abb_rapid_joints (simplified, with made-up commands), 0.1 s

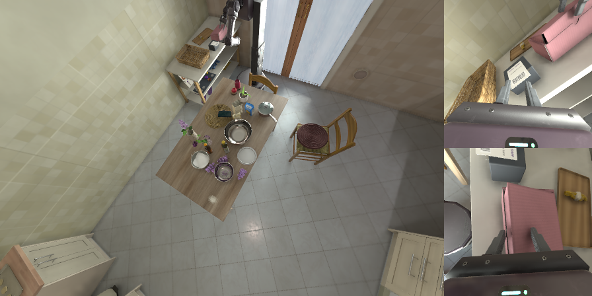R joints 33 21 -41 73 -61 -30 -2, 544 -30 120, 20 47 -86, 95 12 28, 54. L joints -13 42 -69 103 71 -12 -13, 365 201 123, 95 7 -31, -16 -74 -65, 30. Torso joints 911. Base. Camera -1161 1734 1544, 34 -18 -92, -77 -61 -16
T_ROB_R: MoveAbsJ [33.5,20.9,-41.3,72.9,-60.9,-30.4,-2.3], v10, fine, tool0;
T_ROB_R: g_MoveTo 54.1;
T_ROB_L: MoveAbsJ [-12.7,42.4,-69.2,103.4,70.7,-11.5,-12.7], v10, fine, tool0;
T_ROB_L: g_MoveTo 30.0;
Set_torso [911.0];
Set_base [0.0,0.0,0.0];

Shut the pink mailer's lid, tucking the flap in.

T_ROB_R: MoveAbsJ [39.7,16.0,-41.2,61.3,-70.0,-29.8,1.8], v500, fine, tool0;
T_ROB_R: g_MoveTo 54.0;
T_ROB_L: MoveAbsJ [-12.7,43.5,-69.2,104.9,69.8,-13.5,-21.7], v60, fine, tool0;
